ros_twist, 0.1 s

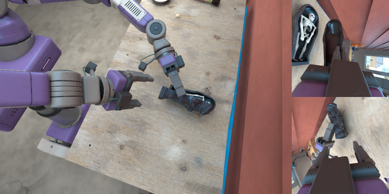R 574 52 187, 51 50 -71, -25 -70 -67, 80. L 688 109 129, 60 -74 -31, -4 -42 91, 8. Camera 682 -138 622, -19 37 -91, 95 31 -7

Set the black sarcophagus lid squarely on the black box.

right_twist: {linear: {x: 0.024, y: 0.068, z: -0.023}, angular: {x: 0.24, y: -0.15, z: -0.16}}
right_gripper: {position: 0.080}
left_twist: {linear: {x: -0.013, y: 0.072, z: 0.022}, angular: {x: -0.69, y: 0.16, z: 0.07}}
left_gripper: {position: 0.000}
